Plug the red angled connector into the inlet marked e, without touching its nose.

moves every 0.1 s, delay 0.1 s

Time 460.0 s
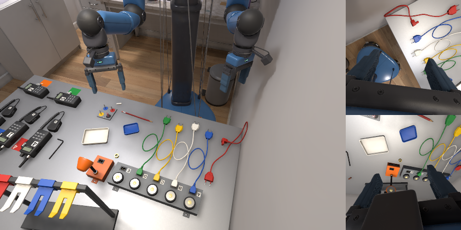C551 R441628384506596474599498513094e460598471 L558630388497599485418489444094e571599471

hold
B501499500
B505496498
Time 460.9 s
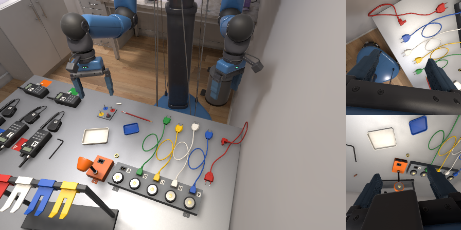C551 R429628376505596474599498510094e451598464 L546630378497599485416489446094e563599462

B531473489
B532472489
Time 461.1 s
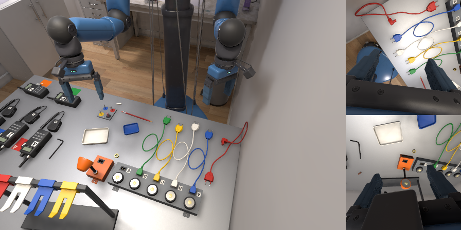C551 R423628373505596474600498509094e444598459 L540630373497599485416489447094e556599455

B534470489
B535470488
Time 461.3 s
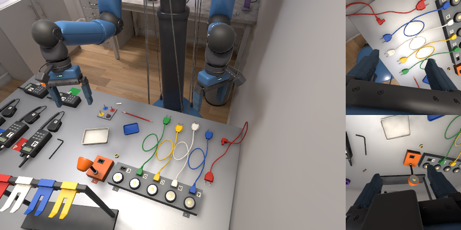C551 R412628366504596474600498507094e437598453 L528630363496599485415489449094e549599447

B535470488
B533470489
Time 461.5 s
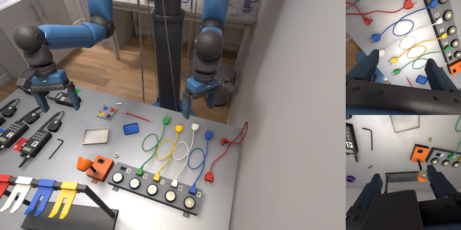C551 R402628360504596474600498505094e429598447 L519630355496599485414489451094e540599439

B532471489
B530474490
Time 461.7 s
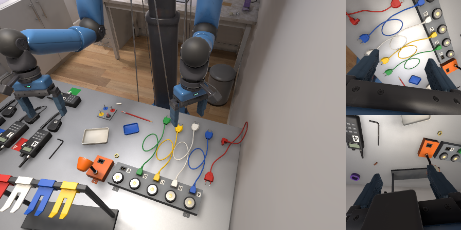C551 R395628356503596474600498504094e421598441 L511630350496599485413489452094e532599432

B528476491
B525478492
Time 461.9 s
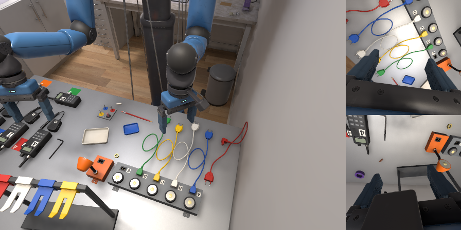C551 R386628351503596474600497502094e414598436 L502630343496599485412489453094e525599425

B522481493
B517485494
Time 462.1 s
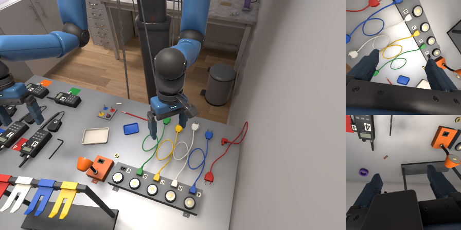C551 R377628346503596474600498501094e407598432 L493630337496599485412489455094e519599419

B513489495
B508493497
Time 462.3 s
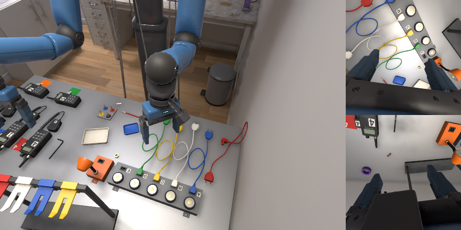C551 R373629344502597474600497500094e403598429 L489630333496599485411489455094e514599415

R502498502 B504497499
hold
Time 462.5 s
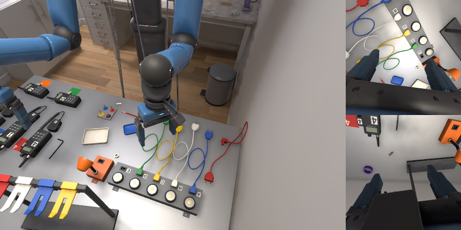C551 R371629343502597474600497500094e401598427 L487630332496599485411489456094e512599413

hold
hold
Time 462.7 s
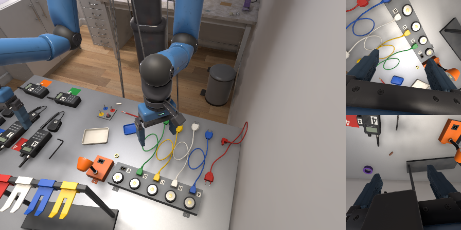C551 R371628343502596474600498500094e401598427 L487630332495599485411489456094e512599413

hold
hold
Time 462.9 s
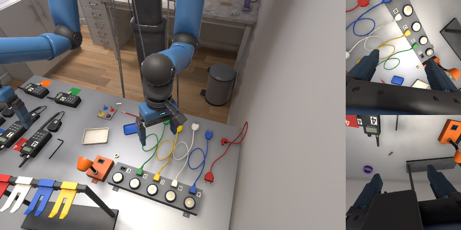C551 R371628344502596474600498500094e401598427 L487630332495599485411489456094e512599413

L503500501500493501500
L509500504500484501495
